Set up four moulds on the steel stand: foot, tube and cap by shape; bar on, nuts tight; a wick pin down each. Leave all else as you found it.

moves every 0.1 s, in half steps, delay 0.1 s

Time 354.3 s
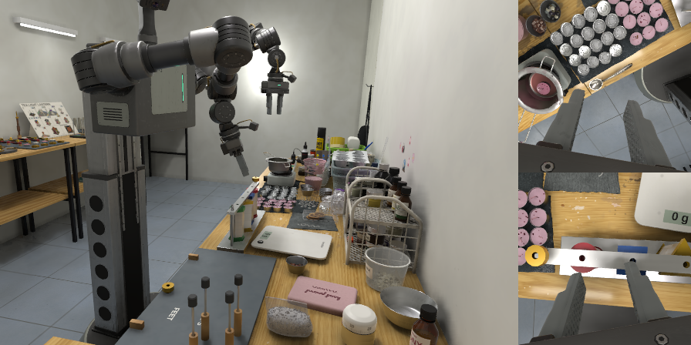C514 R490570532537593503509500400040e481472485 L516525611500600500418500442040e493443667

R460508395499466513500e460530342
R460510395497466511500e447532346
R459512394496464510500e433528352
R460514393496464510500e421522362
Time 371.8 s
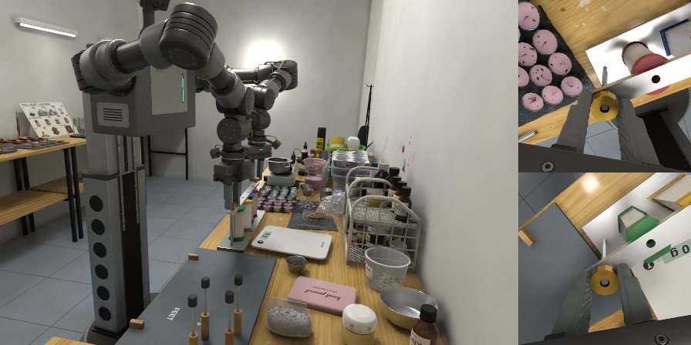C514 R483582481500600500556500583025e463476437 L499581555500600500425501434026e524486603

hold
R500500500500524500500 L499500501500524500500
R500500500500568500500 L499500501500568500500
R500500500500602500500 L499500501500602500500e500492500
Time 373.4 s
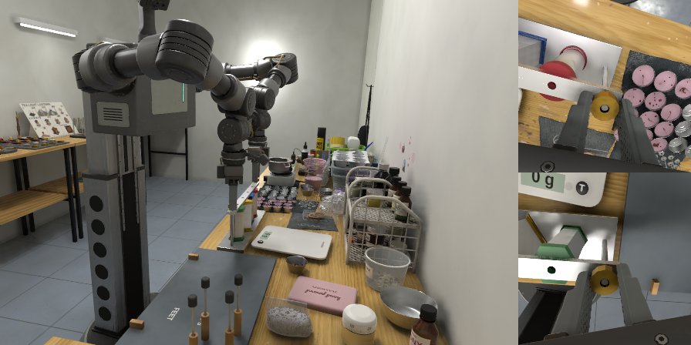C514 R483582481499600500489500401025e461484433 L499581555500600500536500593025e523479601

R499498501499618499500 L499498501500616500500e496486493
R499498501500618500500 L499498501500616500500
R499498501500618500500 L499498501501618499500
R499498501500618500500e499510499 L499498501501618499500
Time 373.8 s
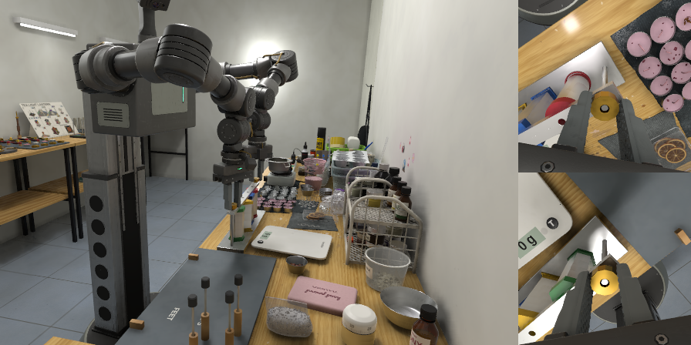C514 R483582481500600500419500441025e461486432 L499582555500600500593500538025e523477600

R499498501500616500500 L500498503500618500500
R499498501500618500500 L500498503500618500500e496486493
R499498501500618500500 L500498503501618499500
R500498503500618500500e504490507 L500498503501616499500
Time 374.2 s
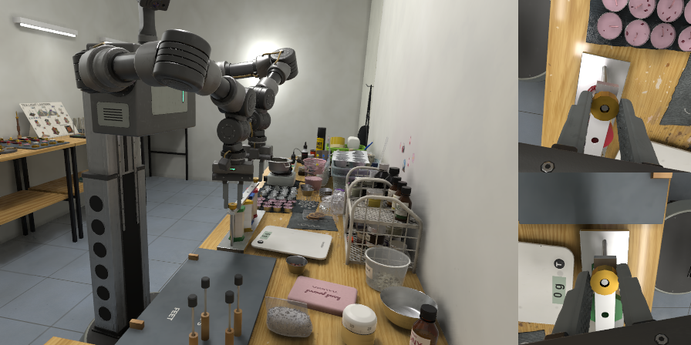C514 R483582481500600500402500518025e460488431 L499582555500600500591500458025e522475598

R500498503500618500500e504484507 L500498503501618499500
R500498503500618500500 L500498503500618500500
R500498503500618500500e499504499 L500498503500620500500e494486492
R500498503500618500500 L500498503500618500500
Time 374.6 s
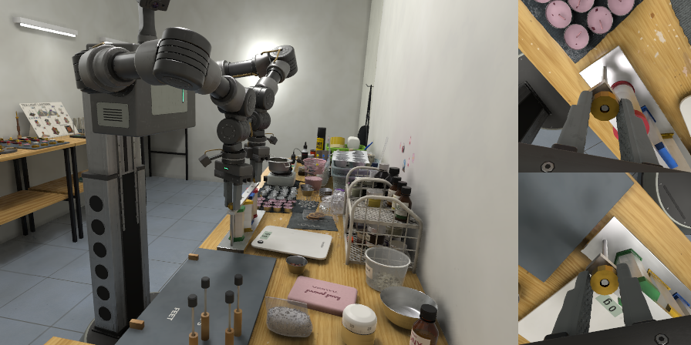C514 R483582481500600500438500578025e460487432 L499582555500600500541500409025e522474598

R500498503500618500500 L500498503501618499500
R500498503500594500500 L500498503501592499500
R500498500500550500500 L500498503500550500500
hold
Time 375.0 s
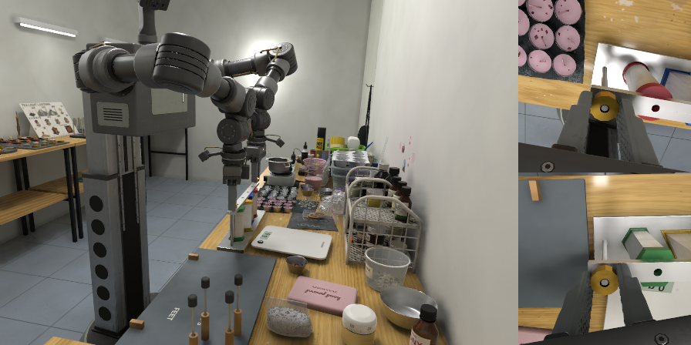C514 R483582481500600500505500600025e460489431 L499582555500600500470500405025e521472597

hold
hold
R501498501500500500510 L500498503500498500510
L500498503500498500509
hold
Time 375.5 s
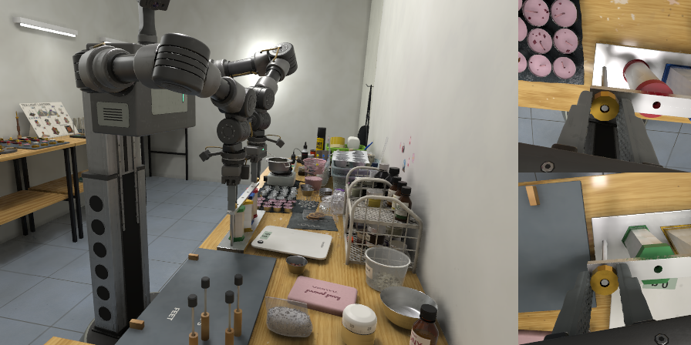C514 R483582481500600500506500600030e460489431 L499582556500600500469500405034e521472597

R499500501 L500500500500500500500
R499502499500476500500e501494504 L500500497500476500500
R499500499500432500500 L499500499500432500500e499502496
R500500500500398500500 L500500500500396500500
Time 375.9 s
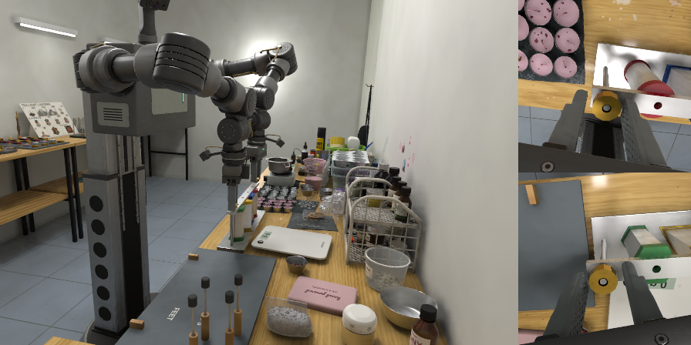C514 R483582481500600500495500600035e460488431 L499582556500600500480500402034e521472597

R499498501500384500500 L500498500500384500500
R499502501500384500500 L500500500500384500500
R500498500500382500500e503486506 L500500500500382500500
R500500500500382500500 L500500500500382500500
